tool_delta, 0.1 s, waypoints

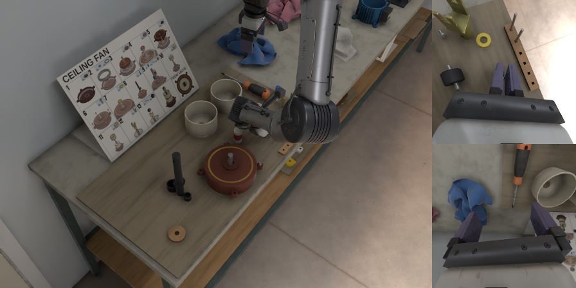R 120 921 1190, 0 100 0, -42 0 -91, 94. L 189 1057 928, 65 71 28, 37 3 -93, 8. Base. Camera 1105, 0 78 63, 100 0 0

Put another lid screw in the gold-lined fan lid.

R500500501499500500500 L496539438507482549492 B500500500
